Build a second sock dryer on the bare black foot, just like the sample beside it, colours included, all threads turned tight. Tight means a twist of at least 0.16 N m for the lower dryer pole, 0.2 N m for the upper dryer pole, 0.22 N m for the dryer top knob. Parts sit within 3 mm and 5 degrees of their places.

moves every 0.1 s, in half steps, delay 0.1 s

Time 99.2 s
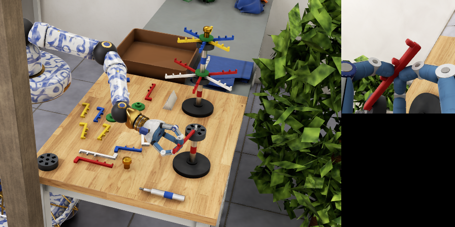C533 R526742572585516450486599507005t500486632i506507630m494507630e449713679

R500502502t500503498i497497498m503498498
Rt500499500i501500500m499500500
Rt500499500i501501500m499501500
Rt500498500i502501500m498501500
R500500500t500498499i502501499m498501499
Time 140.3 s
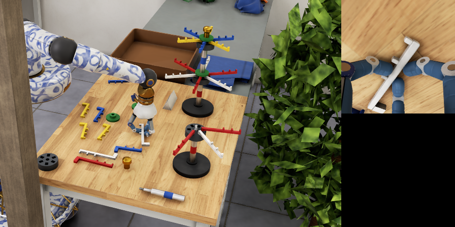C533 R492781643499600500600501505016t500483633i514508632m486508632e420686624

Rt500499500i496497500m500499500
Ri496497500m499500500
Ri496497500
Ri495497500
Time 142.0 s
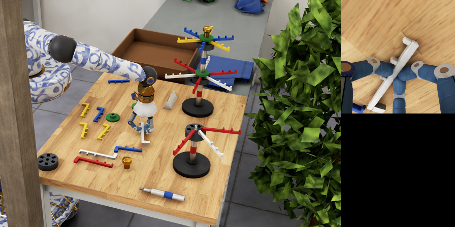C533 R492778643499600500600501505006t500484632i505506631m493506630e420684624

R511434490510512494500e478480487
R521424480521526488500i491488490
R528424469532540485500
R535428465539552482500i488490488
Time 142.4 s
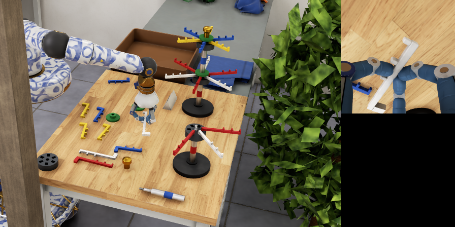C533 R495763640506599511599495491006t500484632i505506631m493506630e415679621

R537436463543558483500
R538442462543560483500e458520470
R535450463541562483500e456522469
R530456466540564485500e451516472
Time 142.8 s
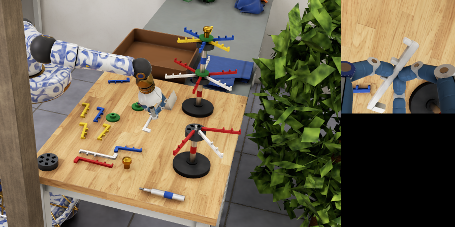C533 R503749633528590533585493448006t500485632i505506631m493506630e406681615

R528458467540564485500e453512475
R528460469540564485500
R523464470538564486500
R521468472538564486500
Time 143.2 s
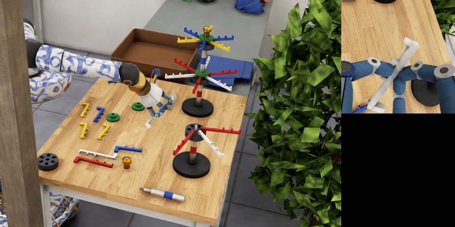C533 R510740626555574537550506414006t500485632i505506631m493506630e397683609

R518470473539564484500
R514474475536562486500
R512476476534562485500
R511478478532562485500
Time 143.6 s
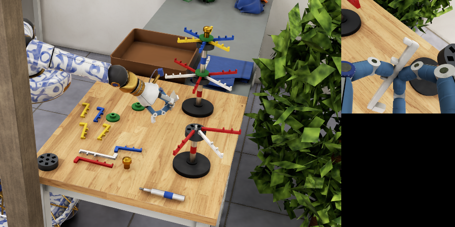C533 R515733619578558524507529405006t500485632i505506631m493506630e388678608

R509482479530560484500
R505482479531560482500
R503482476529562480500e549410573
R502482474525562479500e558426577
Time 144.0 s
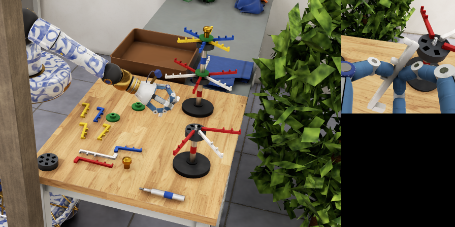C533 R517728614590544498472553420006t500485632i505506631m493506630e391660616

R502482476523562479500
R499484477523564479500
R499488479522564476500
R497490479518566473500
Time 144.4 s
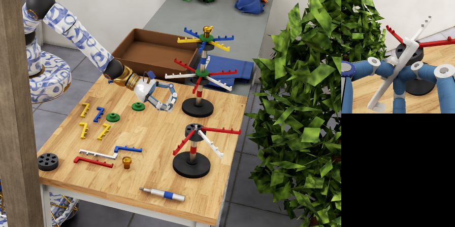C533 R517724608587532464453573451006t500485632i505506631m493506630e402648630

R496494481517566471500
R494496482514566468500
R494496482512568466500
R492500482508568465500
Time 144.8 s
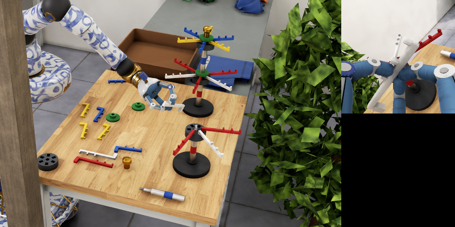C533 R515722602567521429456589485006t500485632i505506631m493506630e413652636

R491504484504568464500i489489489m511491490
R491508484500566463500
R492518482496566462500
R490528481494562466500
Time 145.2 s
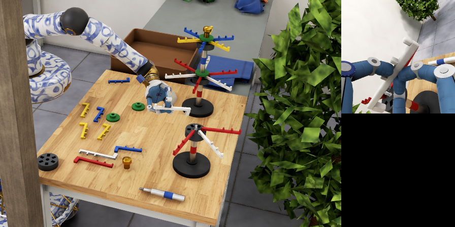C533 R511723596529510405481598505006t500484632i505506631m493506630e428665640

R493540488494546474500
R496542493494530482500
R497528497496516493500
hold
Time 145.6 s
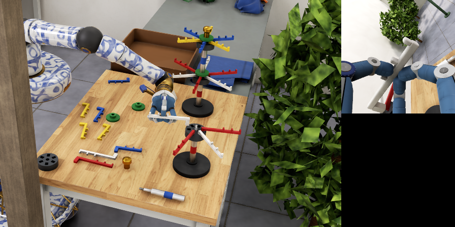C533 R508730593499504400500600504006t500484632i505506631m493506630e439685647

hold
hold
R511506498506494499500
R516512500508490500500
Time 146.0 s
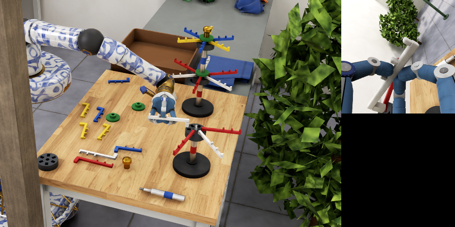C533 R509731593499504400500600504005t500484632i505506631m493506630e440687648

R510510500506494499500
R504508501
R502506500
R500506500
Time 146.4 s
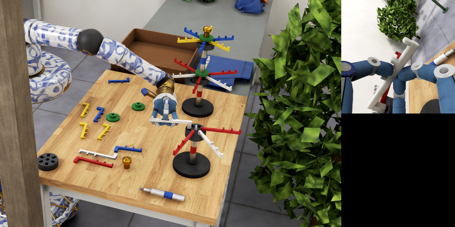C533 R511733593502508400500600508005t500484632i505506631m493506630e440687648

R500508500
R500508500
R500506500
hold
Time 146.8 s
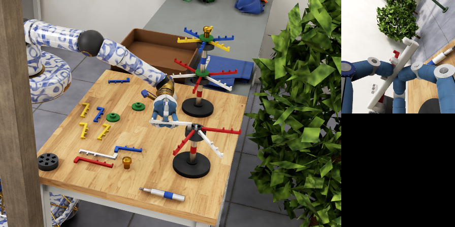C533 R511735593502508400500600508005t500484632i505506631m493506630e440689648

hold
hold
R500508500502500500500
R502516500
R501520502498500500500
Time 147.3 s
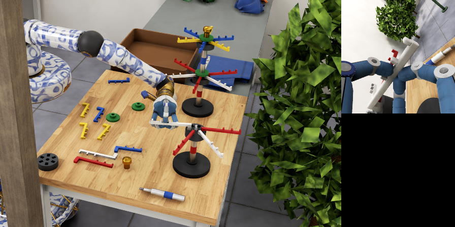C533 R511736593502508400500600508005t500484632i505506631m493506630e440689648

R500520500496496499500
R500512484496482499500
R500504463499464498500
R506500448500448498500
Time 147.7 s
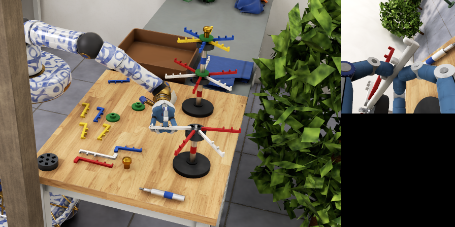C533 R511740591512506401500600506005t500484632i505506631m493506630e439690646

R512502441500438498500
R520504439503432497500
R528504441503430497500
R535502447502430499500
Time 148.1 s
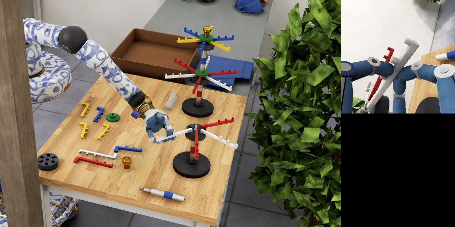C533 R517740579555505417500600506005t500484632i505506631m493506630e427679632

R539502456502434499500e433518435
R539502466502440499500e429544432
R532500477502452499500e441556443
R513500489500478498500e464536469
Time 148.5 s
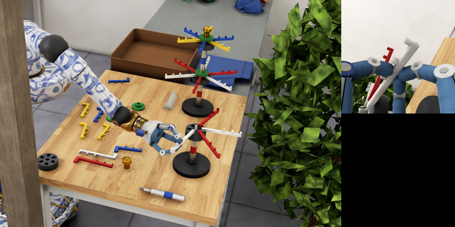C533 R525740570586505449497600506005t500484632i505506631m493506630e413682619

R496498499498500500500e482510488
R495498503
R498500501500502500500
R500500500
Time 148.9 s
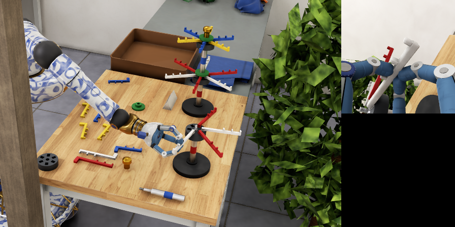C533 R525740570588505452497600506005t500484633i505506631m493506630e409686615

hold
hold
hold
Rt500507496i494495495m506495495
R500500500t500500499i499500500m501500500e495510495
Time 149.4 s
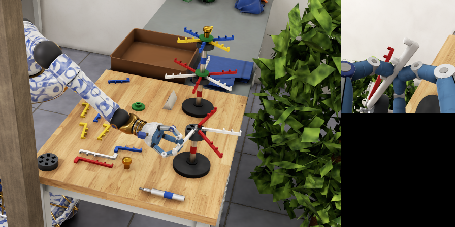C533 R525740570587505452497600506005t500484633i505506631m493506630e409686615

Rt500499500i501500500m499500500
R500500500t500498500i502501500m498501500
Rt500498500
Rt500497500i502501500m498501500
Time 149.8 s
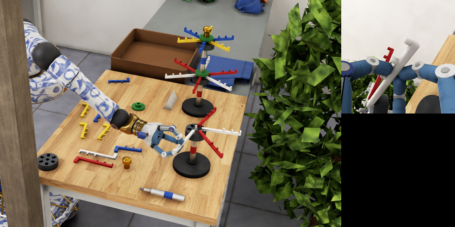C533 R525741570587505452497600506009t500482633i506507632m491507631e408687614

Rt500492500i512505500m491504501
Rt500488500i518508501m486507502
Rt500488500i518508501m485507501
Rt500494501i512505501m489505501
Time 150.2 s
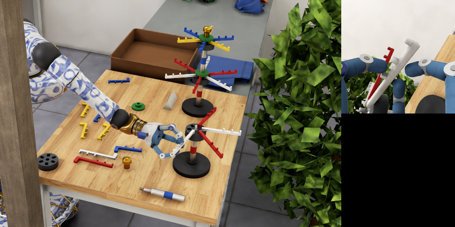C533 R525741570587505452497600506031t500473633i518512632m482511632e408687614

Rt500498500
hold
hold
R500500500e493508494
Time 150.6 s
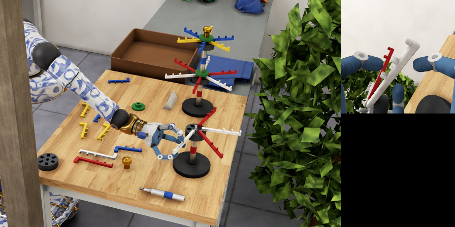C533 R525741570587505452497600506045t500469633i527516633m474515633e408687614

R500502500e490514491
Re490516491
hold
hold
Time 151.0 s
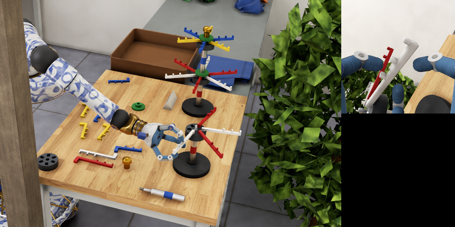C533 R525741570587505452497600506045t500469633i527516633m474515633e406690613

hold
hold
R488498507
R472498516
R453496524
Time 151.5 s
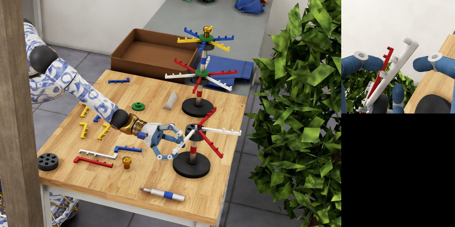C533 R524741571587505452497600506045t500469633i527516633m474515633e405689612

R442494530498498501500
R444488520488494516500
R454484506478488534500
R459488492470482549500
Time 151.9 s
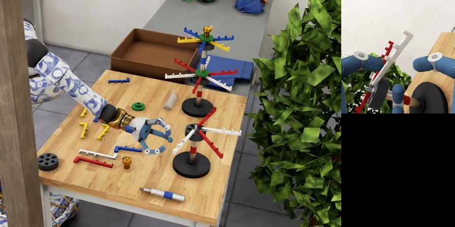C533 R513740576588508453492600502045t500469633i527516633m474515633e397681610

R458496484466478558500
R455502481466476560500
R453504481468476558500
R447508482472474559500
